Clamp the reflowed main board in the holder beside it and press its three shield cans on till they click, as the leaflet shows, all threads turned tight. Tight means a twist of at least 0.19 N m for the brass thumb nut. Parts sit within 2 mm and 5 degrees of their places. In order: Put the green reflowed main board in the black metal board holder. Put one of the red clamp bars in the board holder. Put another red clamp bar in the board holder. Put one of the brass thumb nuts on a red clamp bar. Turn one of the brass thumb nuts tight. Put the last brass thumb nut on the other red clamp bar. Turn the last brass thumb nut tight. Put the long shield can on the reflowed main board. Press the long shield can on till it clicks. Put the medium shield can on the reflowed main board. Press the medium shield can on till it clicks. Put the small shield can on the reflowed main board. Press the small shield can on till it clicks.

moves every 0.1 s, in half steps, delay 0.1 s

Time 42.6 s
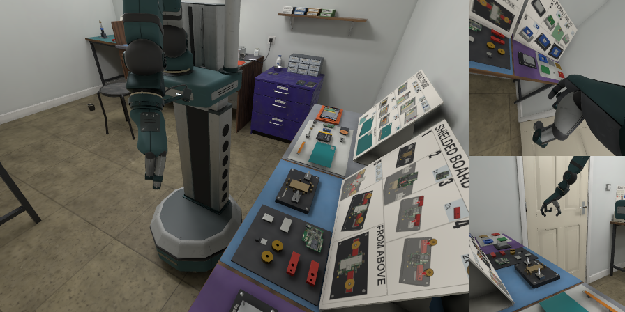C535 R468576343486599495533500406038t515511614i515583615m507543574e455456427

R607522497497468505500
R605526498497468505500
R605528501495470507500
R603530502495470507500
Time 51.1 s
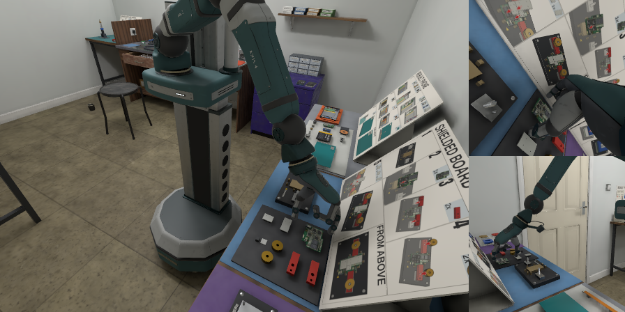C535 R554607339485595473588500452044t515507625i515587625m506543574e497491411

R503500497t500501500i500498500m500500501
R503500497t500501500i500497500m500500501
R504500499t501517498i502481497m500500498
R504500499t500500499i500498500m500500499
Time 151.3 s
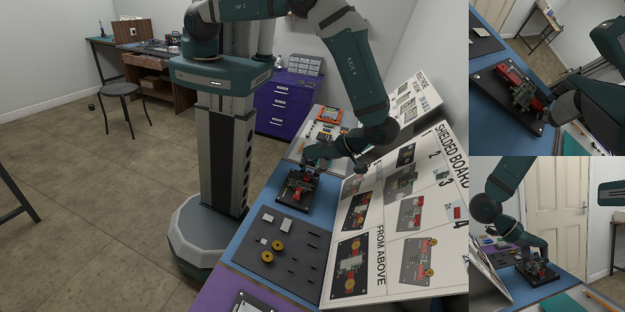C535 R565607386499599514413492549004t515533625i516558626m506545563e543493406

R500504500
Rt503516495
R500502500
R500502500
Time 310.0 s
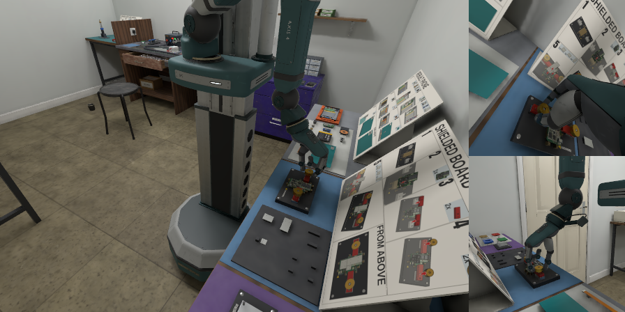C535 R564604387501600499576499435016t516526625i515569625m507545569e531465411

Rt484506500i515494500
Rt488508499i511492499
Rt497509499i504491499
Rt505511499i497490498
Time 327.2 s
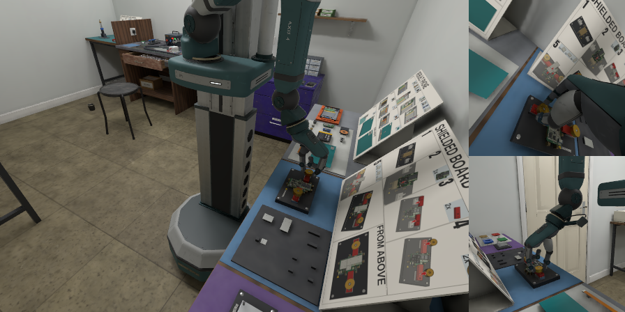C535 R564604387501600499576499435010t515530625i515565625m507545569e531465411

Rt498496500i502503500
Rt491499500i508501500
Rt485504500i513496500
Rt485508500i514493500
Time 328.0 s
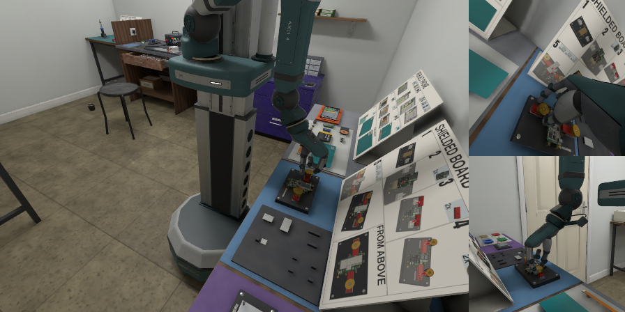C535 R564604387501600499576499435001t500536624i530559625m507545569e531465411

Rt509506500i495493498
Rt509505499i495494497
Rt510505499i495494497
Rt511506498i495494497
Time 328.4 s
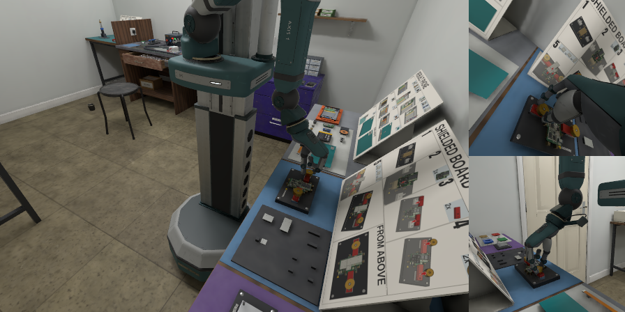C535 R564604387501600499576499435002t503535624i526560625m507545569e531465411

Rt511507498i494494497
Rt512507497i494493497
Rt511508497i494492497
Rt510510497i496491497
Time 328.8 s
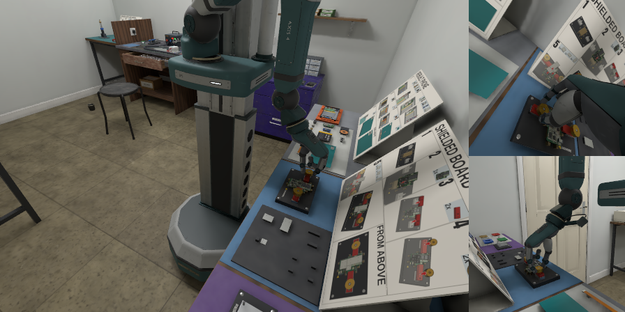C535 R564604387501600499576499435008t510531624i520564625m507545569e531465411

hold
Rt504498500i498502500
Rt503495500i498505500
Rt501495500i499504500
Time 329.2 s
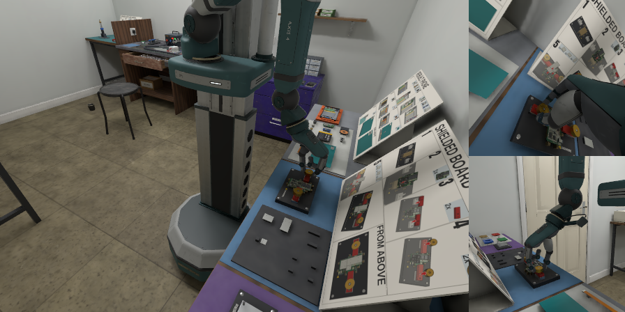C535 R564605387501600499576499435010t514530624i516565625m507545569e531465411

Rt494497500i505502500
Rt487502500i512498500
Rt484506500i515494500
Rt488508500i511492500
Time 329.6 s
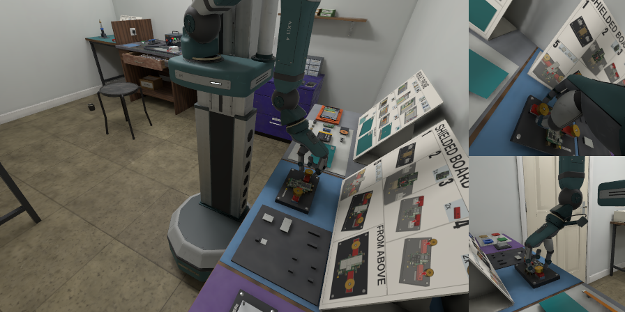C535 R564604387501600499576499435015t507527625i523568626m507545569e531465411

Rt497509499i504492499
Rt505511499i497490498
Rt509511499i494489497
Rt509506500i495493498
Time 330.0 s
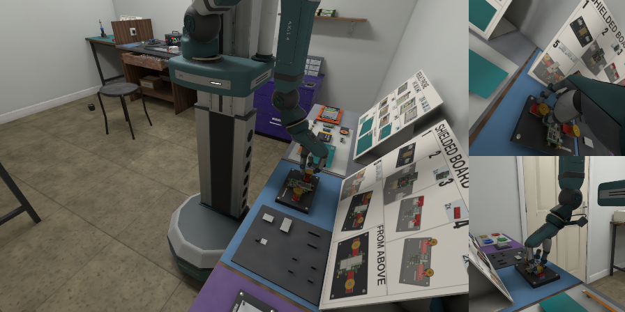C535 R564604387501600499576499435000t501536624i529558625m507545569e531465411

Ri495494498
Rt510505499i495495498
Rt511506498i494495497
Rt512506498i494494497
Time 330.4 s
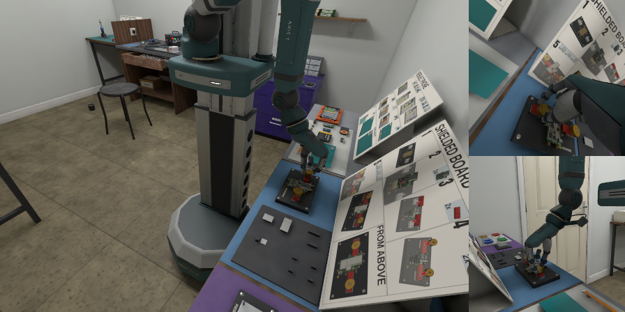C535 R564604387501600499576499435003t503535624i526560625m507545569e531465411

Rt512507497i494493497
Rt512508497i494492497
Rt512509497i495492497
R497500500500500500500
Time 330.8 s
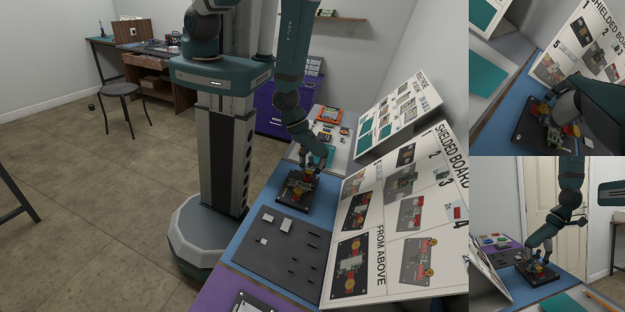C535 R565605387501600499576499435008t508531624i519564625m507545569e531465411

Rt507499500i497502500
Rt507496500i498504500
Rt506495500i498505500
Rt497496500i502503500
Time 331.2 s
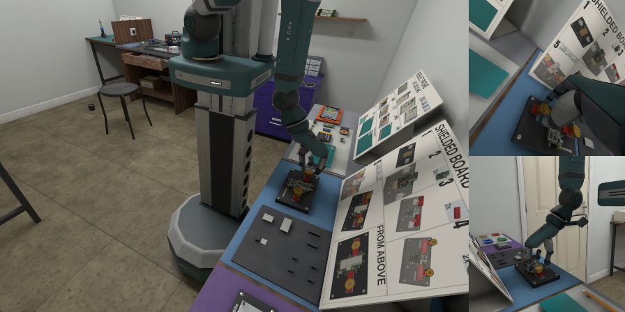C535 R565605387501600499576499435013t516528624i515567625m507545569e531465411

Rt490500500i509500500
Rt484505500i514495500
Rt485508500i513492500
Rt493509500i507492500
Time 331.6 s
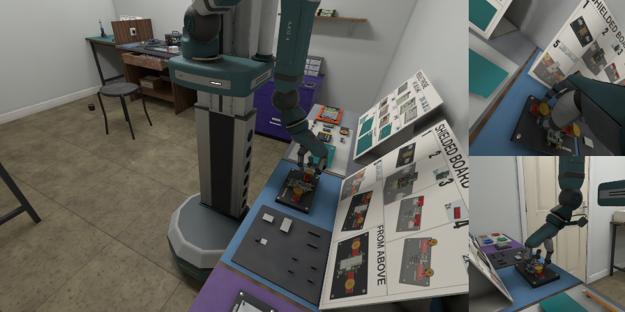C535 R564605387501600499576499435013t504528624i527567625m507545569e531465411

Rt502510500i499491499
Rt508511499i494489497
Rt510507500i494492498
hold
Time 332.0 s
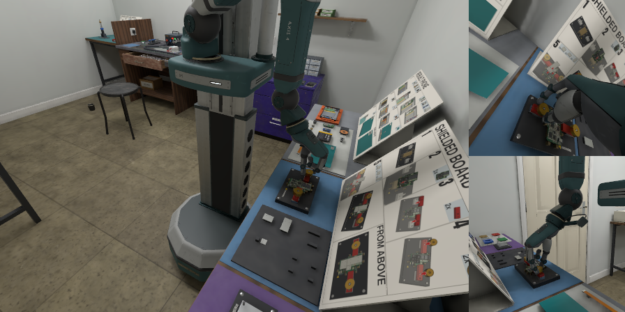C535 R564605387501600499576499435000t501537624i528559625m507545569e531465411

Rt509505499
Rt510505498i495494497
Rt512505498i494494497
Rt513505498i493494497
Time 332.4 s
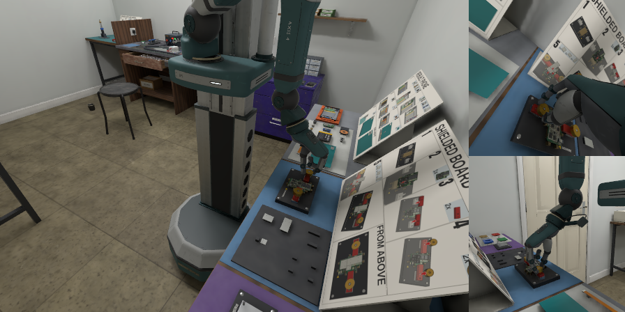C535 R564605387501600499576499435002t502536624i526560625m507545569e531465411

Rt514506498i493494497
Rt515507498i494493497
hold
Rt507499500i496501500
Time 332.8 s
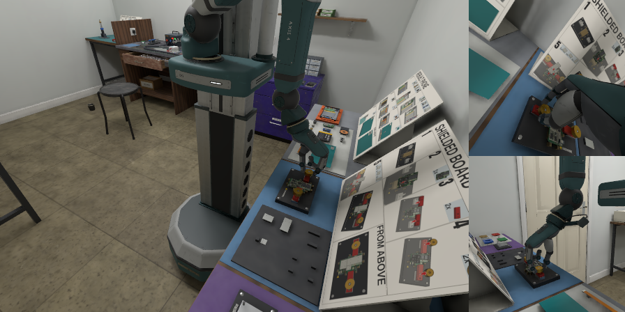C535 R565605387501600499576499435009t510531624i517564625m507545569e531465411

Rt506497500i497503500
Rt506495500i498505500
Rt500496500i500503500
Rt493498500i507501500
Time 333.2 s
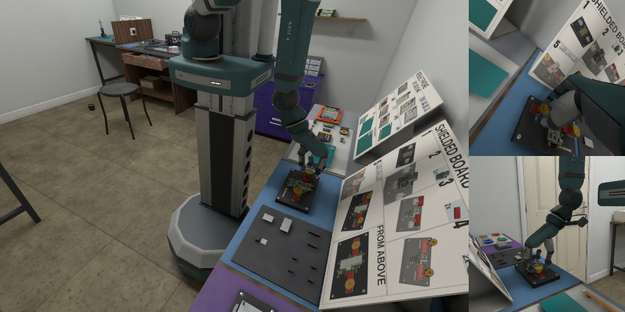C535 R564605387501600499576499435016t516526624i515569625m507545569e531465411

Rt486503500i513497500
Rt485507500i515493500
Rt490509500i510492499
Rt498510500i502491499
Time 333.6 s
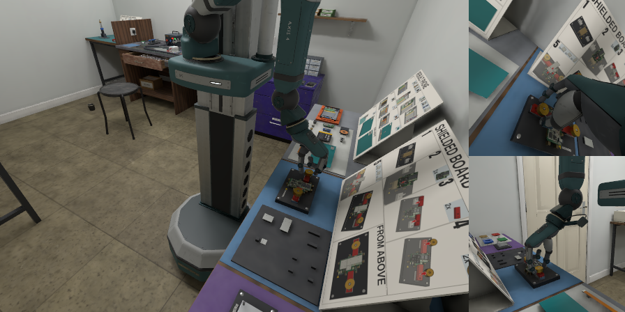C535 R564605387501600499576499435008t500531624i531563625m507545569e531465411

Rt505511499i495490498
Rt508511499i493489498
Rt509506500i495493498
Ri496494498
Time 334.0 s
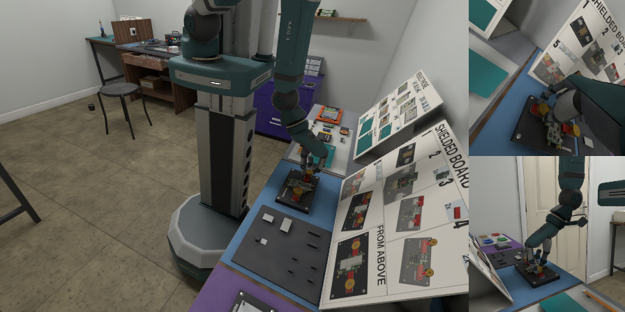C535 R564604387501600499576499435000t502537624i528559626m507545569e531465411

Rt510505499i495494497
Rt511505498i494494497
Rt512505498i493494497
Rt514506498i494494497
Rt515507498i494493497
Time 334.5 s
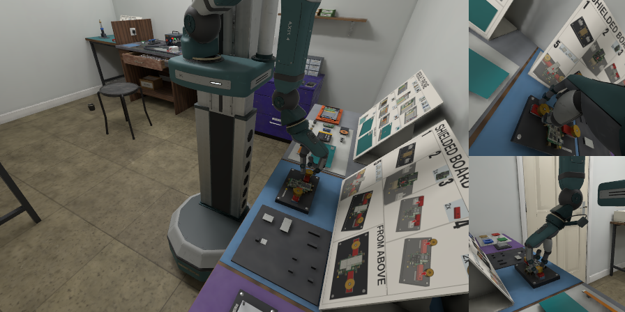C535 R565605387501600499576499435004t503534623i522562625m507545569e531465411

Rt515508498i495492497
hold
Rt511506499i499493498
Rt511499500i499499499
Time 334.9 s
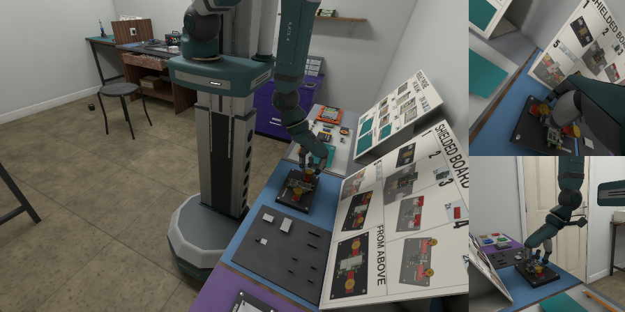C535 R565605386501600499576499435007t505533623i516564625m507545569e531465411

Rt511494501i498505500
Rt508495500
Rt503496500
Rt500498500i500502500
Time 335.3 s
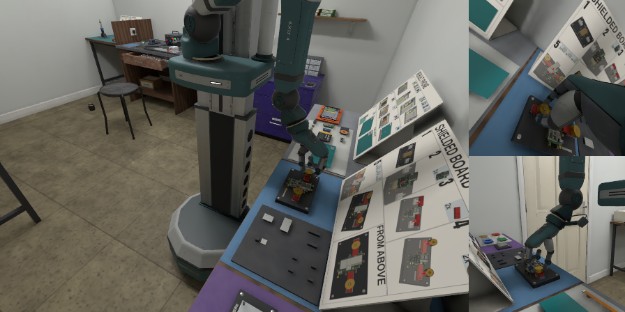C535 R564605387501600499576499435015t516527624i515568625m507545569e531465411

Rt499499500i501501500
Rt500501500i500499500
Rt500499500i500499500m500499501
Rm500499504
hold
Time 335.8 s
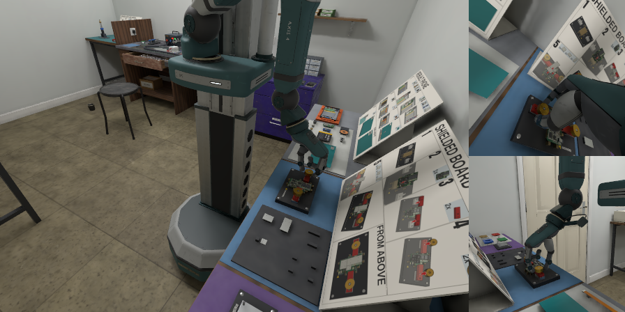C535 R564605387501600499576499435016t516526624i515569625m507545570e531465411

Rt499497500i500502500m499499504
Rm499500502
R500502500
hold
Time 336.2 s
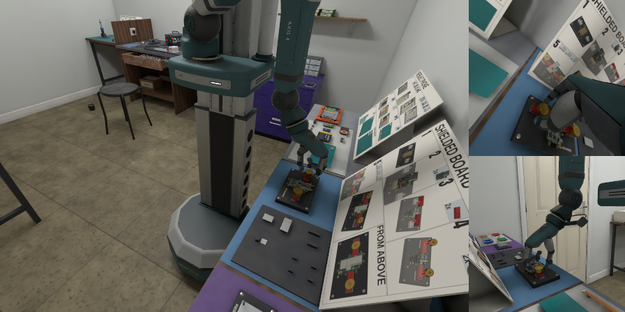C535 R564605387501600499576499435019t515523624i515571625m506544574e531465411

hold
hold
R500502500
hold
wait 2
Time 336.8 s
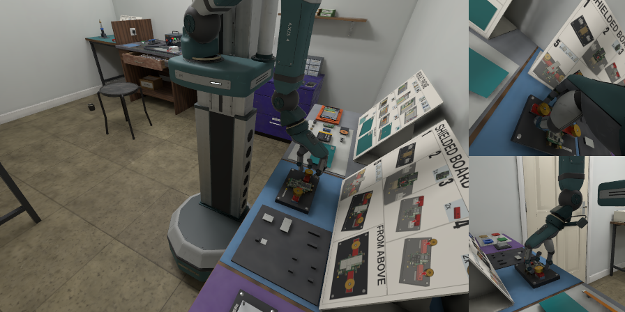C535 R564605387501600499576499435020t515523624i515571625m506544574e531466411

R498502501
hold
R500502500
hold
R500502500
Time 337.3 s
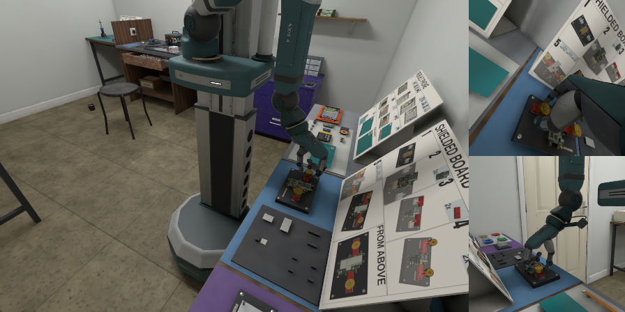C535 R564606387501600499576499435020t515523624i515571625m506544574e531466410

hold
hold
R500498500
R500496500
R498496501
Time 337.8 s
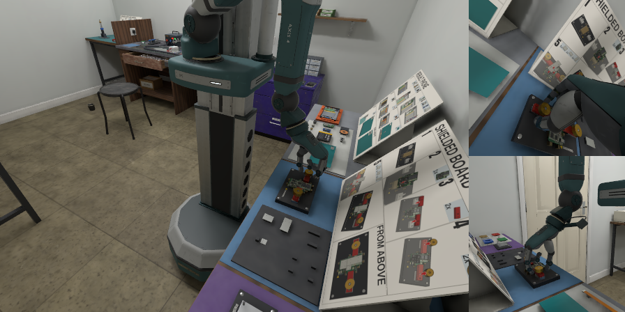C535 R564606387501600499576499435020t515523624i515571625m506544574e531466410

R498496501
R500496500
R500496500
R500496500
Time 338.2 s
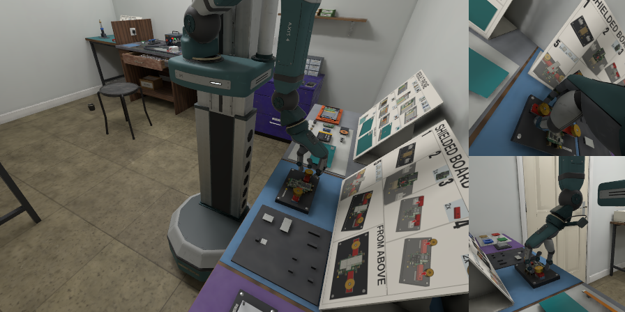C535 R564605387501600499576499435020t515523624i515571625m506544574e531465411

hold
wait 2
Rt500504500i500496500
hold
Ri500496500
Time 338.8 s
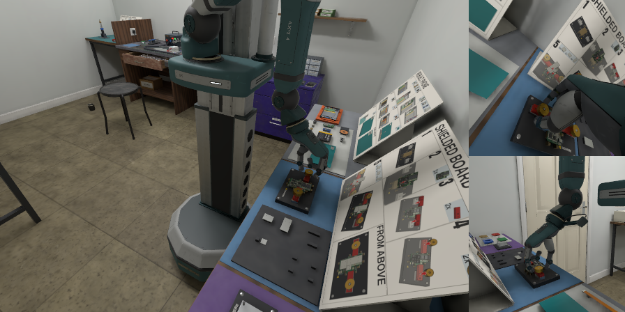C535 R564604387501600499576499435017t515524624i515569625m506544574e531465411

Rt500503500i500495500
Rt500503500
Ri500501500
Rt500503501i500501500
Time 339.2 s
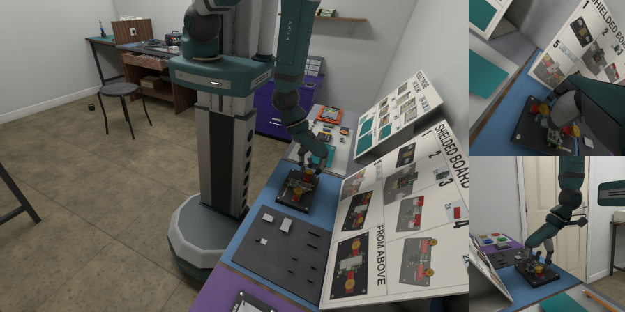C535 R565604387501600499576499435012t515528624i515566626m506544574e531465411

hold
Rt500504500
Rt500502499i500496499
Rt501506498i501492498m500499497
Rm500500497
Ri501493498m500500497
Rm500500497
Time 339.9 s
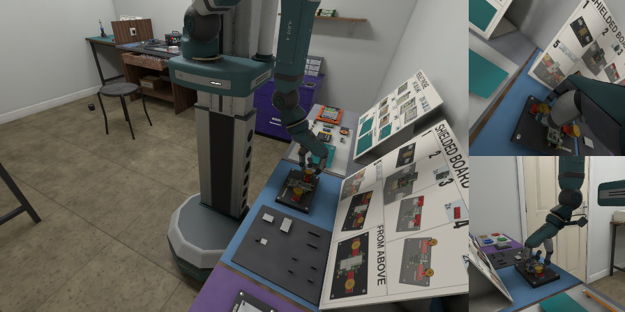C535 R564605387501600499576499435010t516530624i516566625m506544571e531465411

Rm500500497
Rm500500497
hold
Rm500500497
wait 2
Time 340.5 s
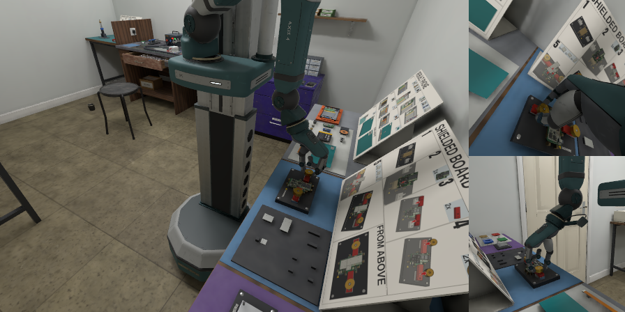C535 R564605387501600499576499435010t516530624i516566625m506544567e531465411

Rt500503499i500497499
Rt500499500i500499500m500500501
Rt500498500i500502500
Rt500496500i500504500
Rt500492500i500506500m500500502
Rm500500502
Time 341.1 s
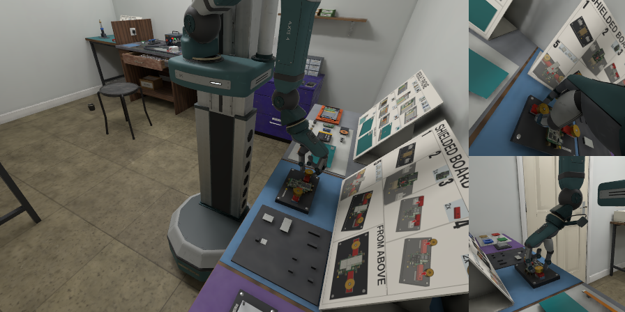C535 R564604387501600499576499435016t515526624i516570625m506544567e531465411

Rt500496500i500502500m500500506
hold
Rm500500504
Rm500500502
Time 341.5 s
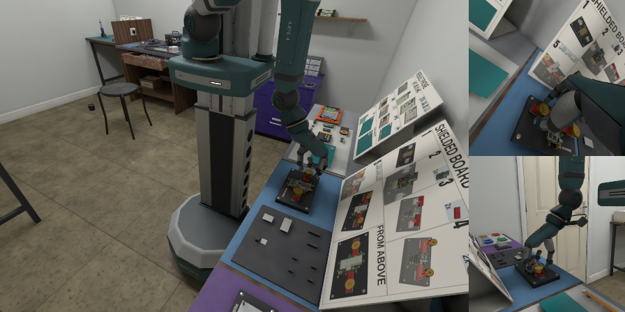C535 R564604387501600499576499435021t515522624i516572625m506544573e531465411

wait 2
R500500500497496502500
R500500500495490504500
R501502502492486506500
R501502502491482507500
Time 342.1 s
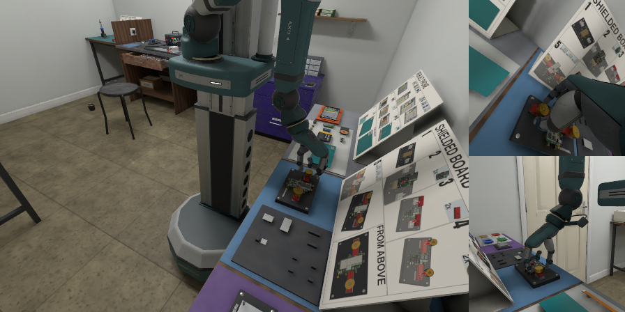C535 R564605387499600497578499438021t515522624i516572625m506544574e531465411

R501502502489480509500
R501500502488480507500
R501500502488480507500
R501502502488480507500
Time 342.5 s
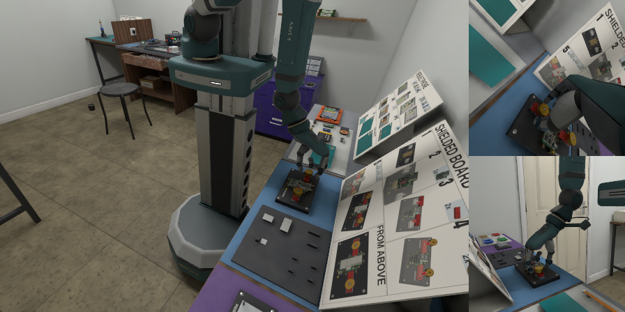C535 R565605387494599487587499451021t515522624i516572625m506544574e532465412

R501502502486480505500
R501502502486482505500
R500502503489484506500
R501502502492488503500
